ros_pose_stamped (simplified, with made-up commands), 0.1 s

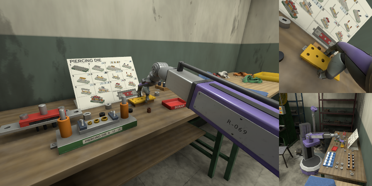R 627 428 35, 7 5 -100, 75 66 9, 57, tips 15 11 122, 24 83 123, 6 83 123, -9 31 78, -18 32 70. Base. Camera -104 337 323, 93 14 -33, 15 -99 0
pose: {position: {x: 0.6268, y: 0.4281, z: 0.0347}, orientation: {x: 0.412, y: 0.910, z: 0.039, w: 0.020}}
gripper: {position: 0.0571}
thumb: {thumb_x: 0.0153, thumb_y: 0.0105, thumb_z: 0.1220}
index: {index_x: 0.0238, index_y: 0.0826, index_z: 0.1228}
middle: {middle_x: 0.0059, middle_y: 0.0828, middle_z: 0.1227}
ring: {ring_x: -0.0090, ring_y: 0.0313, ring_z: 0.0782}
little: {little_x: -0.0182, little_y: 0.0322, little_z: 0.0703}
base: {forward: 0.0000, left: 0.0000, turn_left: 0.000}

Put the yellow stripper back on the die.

pose: {position: {x: 0.6264, y: 0.4276, z: 0.0332}, orientation: {x: 0.413, y: 0.910, z: 0.037, w: 0.018}}
gripper: {position: 0.0375}
thumb: {thumb_x: 0.0183, thumb_y: 0.0525, thumb_z: 0.1090}
index: {index_x: 0.0218, index_y: 0.0586, index_z: 0.1198}
middle: {middle_x: 0.0060, middle_y: 0.0608, middle_z: 0.1177}
ring: {ring_x: -0.0080, ring_y: 0.0303, ring_z: 0.0742}
little: {little_x: -0.0172, little_y: 0.0312, little_z: 0.0663}
base: {forward: 0.0002, left: -0.0001, turn_left: -0.001}
